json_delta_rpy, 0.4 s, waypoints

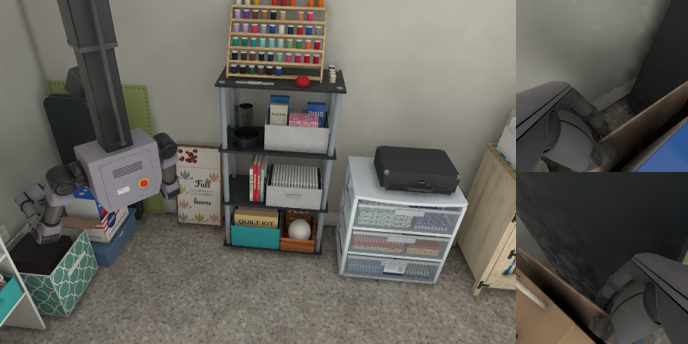R 566 -121 400, 10 66 -75, 87 -42 -25, 4, tips 15 38 123, 21 59 125, 5 56 126, -11 50 121, -29 52 109. L 577 204 392, 2 -63 -78, -89 -37 28, 1, tips 15 -37 125, 21 -55 125, 5 -52 125, -11 -48 122, -29 -50 110. Base. Camera -1379 399 1679, 64 -54 -55, -64 -77 1

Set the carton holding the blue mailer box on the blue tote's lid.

{"right": {"position": {"x": -0.4, "y": 2.4, "z": -0.6}, "rotation": {"roll": 0.7, "pitch": 0.7, "yaw": 0.9}, "grip": 0.09, "thumb": {"thumb_x": 0.0, "thumb_y": -3.4, "thumb_z": 0.1}, "index": {"index_x": 0.1, "index_y": 3.6, "index_z": 0.1}, "middle": {"middle_x": 0.0, "middle_y": 4.8, "middle_z": -0.2}, "ring": {"ring_x": -0.1, "ring_y": 4.3, "ring_z": 0.1}, "little": {"little_x": -0.7, "little_y": 4.3, "little_z": 0.0}}, "left": {"position": {"x": -1.5, "y": 1.3, "z": -4.0}, "rotation": {"roll": -0.1, "pitch": 0.0, "yaw": 0.1}, "grip": 0.05, "thumb": {"thumb_x": -1.0, "thumb_y": 1.9, "thumb_z": -0.9}, "index": {"index_x": 0.6, "index_y": -4.4, "index_z": -0.1}, "middle": {"middle_x": 0.0, "middle_y": -5.3, "middle_z": -0.1}, "ring": {"ring_x": -0.1, "ring_y": -4.5, "ring_z": -0.4}, "little": {"little_x": -0.7, "little_y": -4.2, "little_z": 0.0}}, "base": {"forward": -0.4, "left": -0.3, "turn_left": 0.0}}
